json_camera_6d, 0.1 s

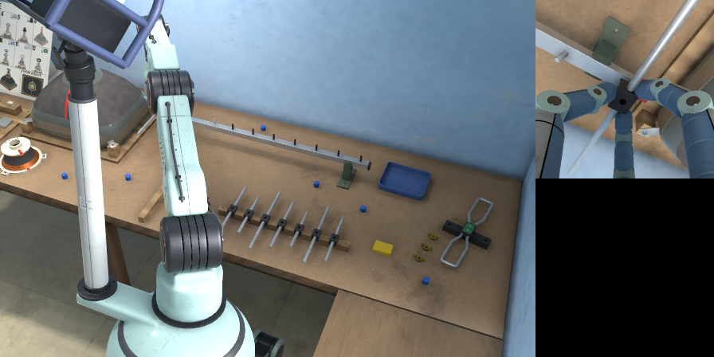R -320 -234 1846, 2 74 68, -93 -23 28, 22, tips 0 -17 146, 17 9 147, -19 10 147. Base. Camera 1915, 0 -74 -68
{"arm": {"position": [-0.320, -0.234, 1.846], "rotation": [-0.362, 0.636, -0.681, -0.932, -0.232, 0.279], "gripper": 0.022, "thumb": [0.000, -0.017, 0.146], "index": [0.017, 0.009, 0.147], "middle": [-0.019, 0.010, 0.147]}, "base": [0.000, 0.000, 0.000]}

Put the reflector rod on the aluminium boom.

{"arm": {"position": [-0.320, -0.230, 1.850], "rotation": [-0.362, 0.636, -0.681, -0.932, -0.233, 0.278], "gripper": 0.008, "thumb": [0.000, -0.010, 0.143], "index": [0.003, 0.004, 0.141], "middle": [-0.004, 0.005, 0.141]}, "base": [0.000, 0.000, 0.000]}
